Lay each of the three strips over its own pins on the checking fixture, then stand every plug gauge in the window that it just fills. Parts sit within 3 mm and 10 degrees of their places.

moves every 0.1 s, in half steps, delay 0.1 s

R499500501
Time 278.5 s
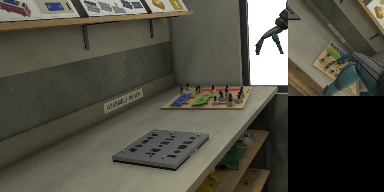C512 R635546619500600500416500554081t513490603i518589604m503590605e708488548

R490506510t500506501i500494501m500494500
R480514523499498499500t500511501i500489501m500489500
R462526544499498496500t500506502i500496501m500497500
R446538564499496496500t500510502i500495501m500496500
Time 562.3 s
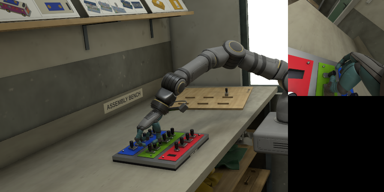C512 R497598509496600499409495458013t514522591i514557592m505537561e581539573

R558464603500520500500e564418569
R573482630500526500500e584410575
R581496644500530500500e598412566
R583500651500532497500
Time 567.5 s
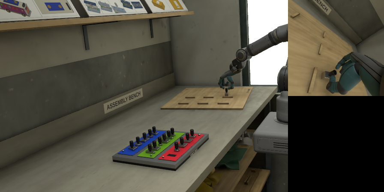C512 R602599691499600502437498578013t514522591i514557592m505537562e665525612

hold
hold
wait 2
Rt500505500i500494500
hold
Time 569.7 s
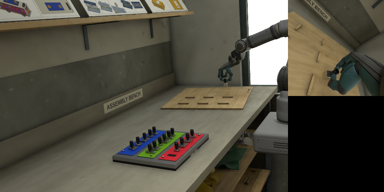C512 R599586685499600502434497575003t515527590i515547592m505537555e666521607

R370494406499460499500
R360500410497460500500m500501498
R360500407497464500500
R363500402499468501500
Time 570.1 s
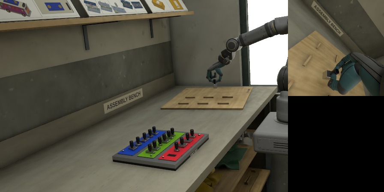C512 R583584671499600502421498562003t515527590i515547592m505537554e662518606

R369500396500470500500
R374500391500472500500e433490509
R381498384500474500500e433490503
R387498378500476503500
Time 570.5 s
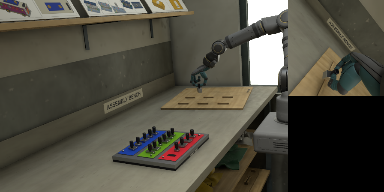C512 R561584655499600501411498546003t515527590i515547592m505538552e651516608

R394498371500476503500
R403500366499476501500
R411500360500476500500
R419500356500478500500
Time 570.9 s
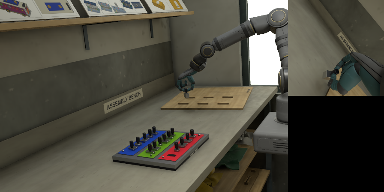C512 R541584632498600501405498532003t515527590i515547592m505538552e640514607

R429498352500478500500e441490471
R436498348499478501500e445492470
R447498345499478501500e450494468
R456498342499478501500e451494464
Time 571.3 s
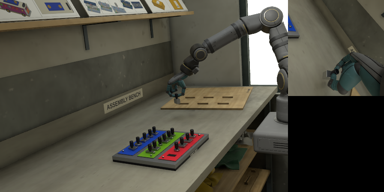C512 R529584611498600501402498521003t515527590i515547592m505538552e629512602

R466498338500478500500e454494461
R475500337500476500500
R485500336500474500500
R495500334499474501500
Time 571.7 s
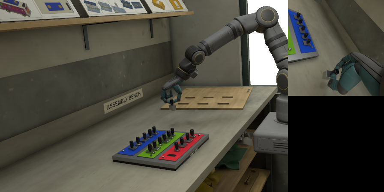C512 R522584582498600501400498507003t515527590i515547592m505538552e621511596

R504498335499472501500
R514498336499470501500
R518498338500468500500e464506471
R518498338500464500500
